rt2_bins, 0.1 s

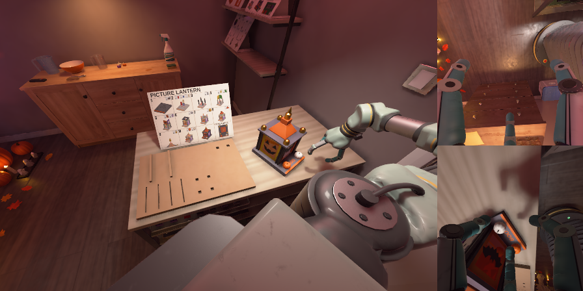R 153 -711 109, 25 0 -97, -46 88 -12, 76, tips 0 -46 147, 39 23 147, -39 23 147. L 307 502 278, 0 0 -100, 0 -100 0, 142, tips 0 82 147, 71 -41 147, -71 -41 147. Base. Head -40 46. Camera 83 -52 643, 53 -45 -72, -65 -76 0

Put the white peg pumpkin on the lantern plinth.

0 120 125 129 128 128 128 112 128 128 128 128 128 128 128 128 128 128 128 128 128 128 128 0 128 128 128 128 128 128 128 128 128 128 128 128 128 128
